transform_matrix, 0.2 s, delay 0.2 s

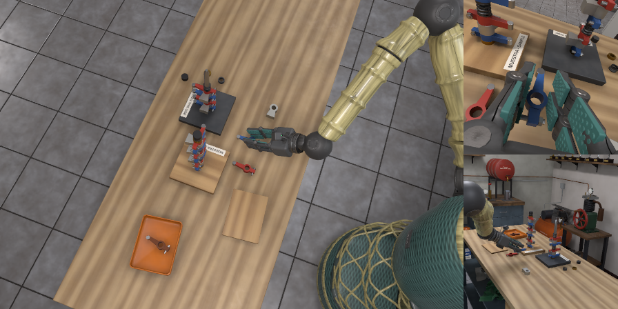R 773 -131 89, 87 -1 -50, -1 -100 0, 26. Camera 689 436 1364, 9 -36 -93, -94 -35 4
matrix: 0.501 -0.010 0.865 0.773 -0.007 -1.000 -0.007 -0.131 0.865 -0.003 -0.501 0.089; gripper: 0.026

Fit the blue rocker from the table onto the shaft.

matrix: 0.500 -0.010 0.866 0.810 -0.007 -1.000 -0.008 -0.147 0.866 -0.002 -0.500 0.179; gripper: 0.000
